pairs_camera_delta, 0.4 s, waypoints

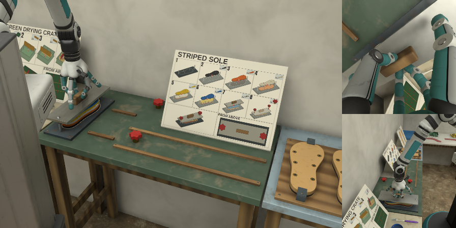R -362 -76 1396, 1 86 51, -93 -18 33, 18, tips 0 -18 147, 89 -29 145, 9 13 146, -9 14 146, -98 -32 141. Base. Camera 767, 1 -85 -52

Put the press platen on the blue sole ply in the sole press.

position x=+0 y=+7 z=+4 rotation rx=+0.0 ry=+0.0 rz=+0.0 grip=-15 thumb thumb_x=+0 thumb_y=+23 thumb_z=-15 index index_x=+0 index_y=+0 index_z=+0 middle middle_x=+0 middle_y=-18 middle_z=-9 ring ring_x=+0 ring_y=-18 ring_z=-9 little little_x=-2 little_y=-1 little_z=-1
